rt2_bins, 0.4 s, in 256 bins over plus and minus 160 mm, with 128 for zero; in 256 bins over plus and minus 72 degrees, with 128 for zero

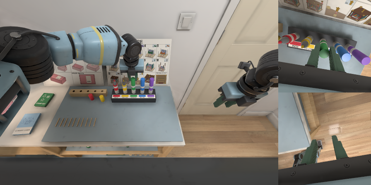R 398 -332 1015, 17 0 -99, 0 -100 0, 36. L 603 34 962, 17 -1 -99, 0 -100 1, 23. Base. Head 0 50. Camera 141 0 1395, 64 0 -77, 0 -100 0

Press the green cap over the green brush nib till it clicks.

0 128 128 128 128 128 128 171 128 128 128 128 128 128 255 128 128 128 128 128
